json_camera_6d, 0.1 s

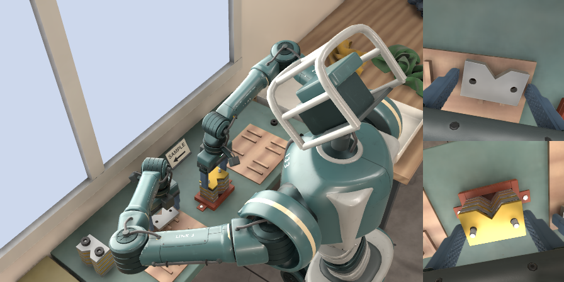R 8 107 1506, -2 72 69, -61 54 -58, 82. L -144 225 1483, 4 71 70, 69 -53 49, 95. Base. Camera 1220, -4 -71 -70
{"right": {"position": [0.008, 0.107, 1.506], "rotation": [0.791, 0.434, -0.431, -0.611, 0.541, -0.578], "gripper": 0.082}, "left": {"position": [-0.144, 0.225, 1.483], "rotation": [-0.724, -0.462, 0.513, 0.689, -0.531, 0.494], "gripper": 0.095}, "base": [0.000, 0.000, 0.000]}

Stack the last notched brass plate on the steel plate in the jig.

{"right": {"position": [0.007, 0.110, 1.508], "rotation": [0.791, 0.411, -0.452, -0.611, 0.565, -0.554], "gripper": 0.072}, "left": {"position": [-0.144, 0.225, 1.483], "rotation": [-0.721, -0.464, 0.515, 0.692, -0.529, 0.492], "gripper": 0.095}, "base": [0.000, 0.000, 0.000]}
